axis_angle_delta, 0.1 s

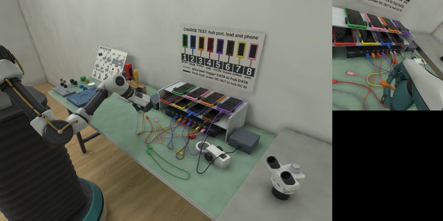R 466 -436 906, 16 12 -98, 64 -77 1, 1, tips 17 35 106, 18 57 108, 7 45 63, -10 43 56, -22 42 50. Base. Camera -130 -1084 1442, 65 55 -52, 63 -78 -4

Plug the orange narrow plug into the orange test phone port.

position: 0.0 -0.2 0.0; rotation: 0.87 -0.39 0.31 0.1; gripper: 0.0; thumb: 0.0 0.7 -0.3; index: 0.1 -0.8 -0.4; middle: 0.0 0.0 0.0; ring: 0.0 0.0 0.0; little: 0.0 0.0 0.0
base: 0.1 -3.5 2.8
